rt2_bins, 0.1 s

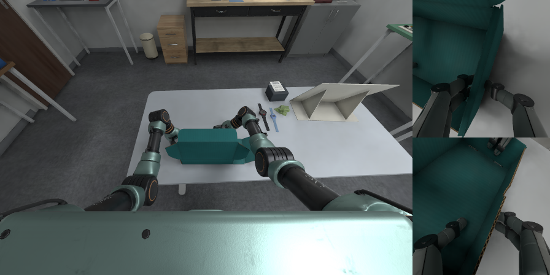R 574 -59 29, -9 63 -77, 83 48 29, 45, tips 0 -34 145, 12 27 146, -12 31 147. L 513 136 38, -10 -34 -94, -23 92 -31, 7, tips 0 12 144, 12 -9 143, -12 -13 146. Base. Head 0 57. Camera 120 1 741, 54 0 -84, 0 -100 0

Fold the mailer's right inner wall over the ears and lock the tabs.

0 128 128 128 128 128 128 154 128 128 128 128 129 128 128 128 128 127 128 129 131 138 136 255 128 129 128 128 126 129 128 126 128 128 128 128 128 128
